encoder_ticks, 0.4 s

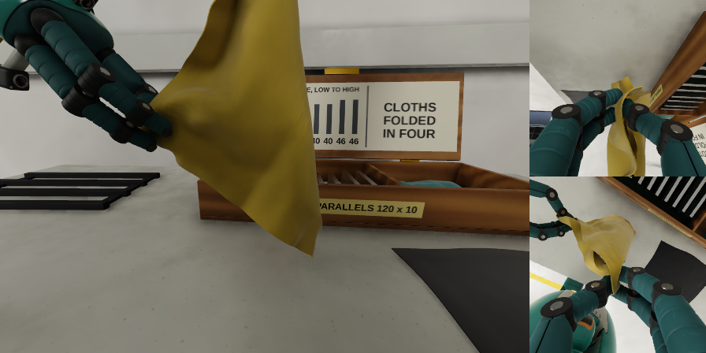R joints 149 44 -90 89 132 -93 133, 399 5 328, 0 -1 -100, 52 -85 1, 0, tips 0 -9 146, 12 2 147, -12 1 147. L joints 122 91 -103 125 -46 45 39, 398 133 165, 1 -64 -77, 100 0 1, 0, tips 0 8 147, 12 -3 148, -12 -5 148. Torso joints 440. Base. Head 5 16. Camera 197 8 176, 96 8 -28, 9 -100 0
3738,2552,1019,3061,3548,994,3557,0,0,-9,146,12,2,147,-12,1,147,3441,3081,882,3472,1527,2561,2495,0,0,8,147,12,-3,148,-12,-5,148,440,0,0,2048,2104,2230

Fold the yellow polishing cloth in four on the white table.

3775,2528,978,3027,3581,999,3665,1,0,1,141,12,-7,143,-12,-7,143,3382,3069,868,3479,1615,2458,2375,0,0,-4,141,12,6,143,-12,6,144,440,0,0,2048,2104,2230
